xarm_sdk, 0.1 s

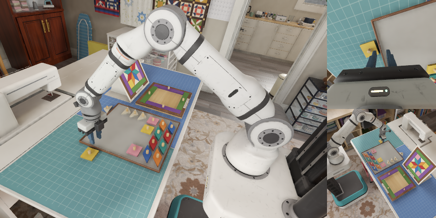R 653 43 64, 0 -1 -100, -19 -98 1, 28. Base. Camera 270 488 662, 18 -78 -59, -94 -31 12
arm.set_servo_cartesian([652.8, 42.5, 64.3, 179.7, -0.3, -11.1])
arm.set_gripper_position(213)
base.move(0.0, 0.0, 0.0)

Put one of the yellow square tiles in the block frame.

arm.set_servo_cartesian([656.6, 76.4, 57.9, 180.0, -0.3, -11.1])
base.move(-0.1, 0.0, 0.0)
